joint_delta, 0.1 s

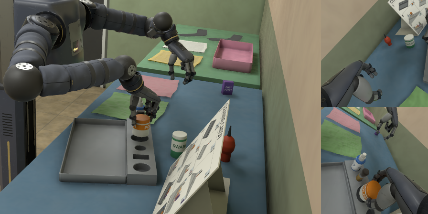R joints 63 76 -69 131 80 -53 2, 414 -212 104, 0 0 -100, 61 79 0, 48, tips 15 14 125, 24 77 125, 6 78 125, -10 43 56, -22 42 51. L joints 76 35 -69 118 56 -84 52, 506 53 172, 0 0 -100, -91 42 0, 41, tips 15 -18 124, 23 -75 125, 7 -75 126, -10 -40 66, -21 -39 60. Torso joints 660. Base. Camera 594 -1490 669, -9 92 -37, 99 13 9

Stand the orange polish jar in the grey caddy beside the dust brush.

R496502499502496504501485t500513499i499494499m500494499r499501499l500500500 L500500500500500500500499t500500500i500500500m500500500r500500500l500500500
